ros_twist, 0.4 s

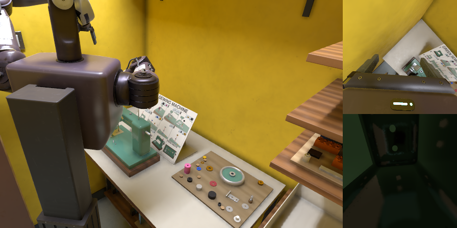R 434 79 73, 0 -1 -100, -65 -76 0, 11. L 602 216 553, 38 -1 -92, -1 -100 1, 110. Base. Camera -601 -372 822, 87 7 -48, 11 -99 6

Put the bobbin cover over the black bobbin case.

right_twist: {linear: {x: 0.001, y: 0.000, z: 0.001}, angular: {x: 0.01, y: -0.02, z: 0.00}}
right_gripper: {position: 0.062}
left_twist: {linear: {x: 0.000, y: 0.000, z: 0.000}, angular: {x: 0.00, y: 0.00, z: 0.00}}
left_gripper: {position: 0.110}
cmd_vel: {linear: {x: 0.000, y: 0.000}, angular: {z: 0.000}}
